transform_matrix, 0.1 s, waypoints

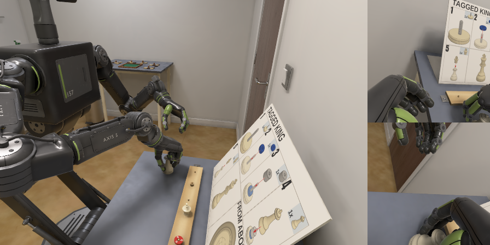R 462 -88 26, 1 0 -100, 66 75 1, 23, tips 10 26 124, 24 62 125, 7 65 126, -10 41 57, -21 41 52. L 447 59 97, 7 -78 -62, -100 -9 0, 42, tips 15 -19 124, 21 -75 125, 4 -75 125, -12 -76 122, -28 -78 109. Base. Camera 627 -681 481, -17 89 -43, 98 20 2
right matrix: -0.754 0.656 0.014 0.462 0.656 0.754 0.004 -0.088 -0.008 0.012 -1.000 0.026; gripper: 0.023; thumb: 0.010 0.026 0.124; index: 0.024 0.062 0.125; middle: 0.007 0.065 0.126; ring: -0.010 0.041 0.057; little: -0.021 0.041 0.052
left matrix: 0.054 -0.996 0.067 0.447 -0.614 -0.086 -0.784 0.059 0.787 0.002 -0.617 0.097; gripper: 0.042; thumb: 0.015 -0.019 0.124; index: 0.021 -0.075 0.125; middle: 0.004 -0.075 0.125; ring: -0.012 -0.076 0.122; little: -0.028 -0.078 0.109
base: 0.000 0.000 0.000

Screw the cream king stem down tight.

right matrix: -0.081 0.997 0.000 0.460 0.997 0.081 0.002 -0.088 0.002 0.000 -1.000 0.016; gripper: 0.008; thumb: 0.017 0.056 0.114; index: 0.021 0.047 0.120; middle: 0.006 0.050 0.120
left matrix: 0.056 -0.996 0.072 0.448 -0.609 -0.091 -0.788 0.059 0.791 0.000 -0.612 0.096; thumb: 0.015 -0.018 0.124; index: 0.021 -0.076 0.125; ring: -0.012 -0.077 0.122; little: -0.028 -0.077 0.109
